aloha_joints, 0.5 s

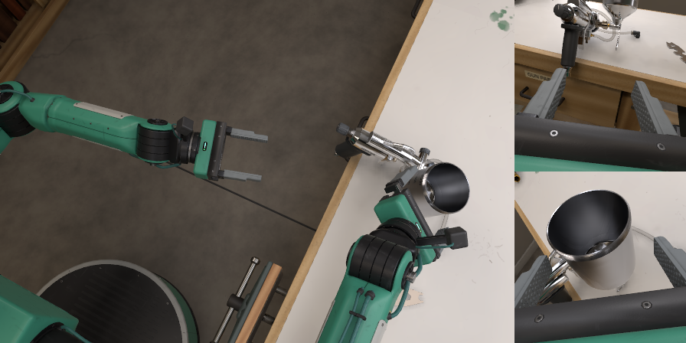R joints 6 119 -6 94 100 -40 -127, 599 -658 1068, 75 -19 -63, -52 -77 -38, 110. L joints 80 -2 -79 85 -137 21 30, 581 -341 974, 30 -95 -12, -95 -29 -10, 70. Torso joints 446. Camera 296 -565 1926, 26 21 -94, 44 -89 -8
[1.391, -0.026, -1.375, 1.491, -2.397, 0.366, 0.521, 0.64, 0.113, 2.078, -0.112, 1.643, 1.752, -0.697, -2.211, 1.00, 0.446]

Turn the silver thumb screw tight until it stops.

[1.390, -0.027, -1.376, 1.489, -2.396, 0.365, 0.521, 0.64, 0.334, 2.123, -0.193, 1.720, 1.813, -0.812, -2.238, 1.00, 0.446]
